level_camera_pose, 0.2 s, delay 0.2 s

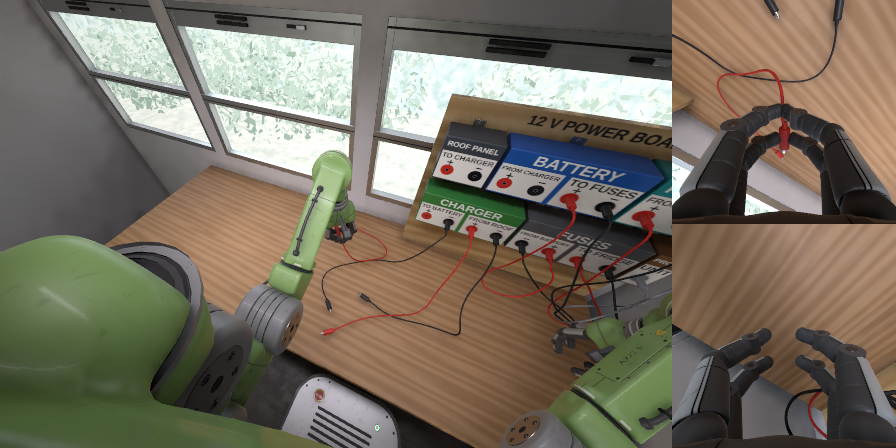R 534 586 106, 0 100 0, -29 0 96, 26, tips 19 -21 147, 18 21 147, -18 21 147, -18 -21 146. L 10 544 418, 7 99 10, -96 9 -26, 0, tips 19 1 146, 18 -7 147, -18 -10 145, -18 12 145. Base. Camera 699, 0 76 65, 100 0 0
R633646276500600500471500596026t500500500i500500500m500500500r500500500 L503636354507599510404509474000t500500500i500500500m500500500r500500500 B500500500

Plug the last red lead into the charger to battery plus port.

R634646276500600500471500596026 L527627341514598516402512514000t500461466i500553445m500550455r500450456
